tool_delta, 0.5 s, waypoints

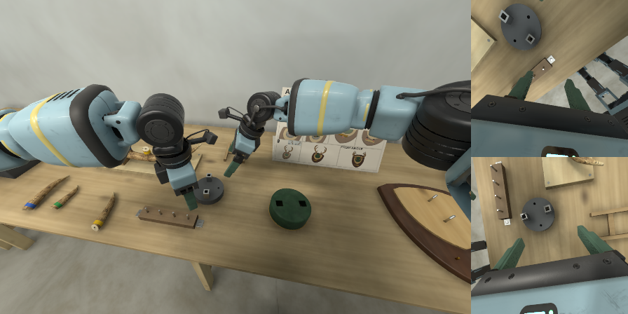R -16 372 399, -43 90 4, 8 0 100, 106. L -118 352 254, 2 100 1, 44 0 -90, 64. Base. Head 0 42. Camera 1366, 0 67 74, 100 0 0

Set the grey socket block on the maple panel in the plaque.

R498501499500500500500 L502500500500500500500 B482521541
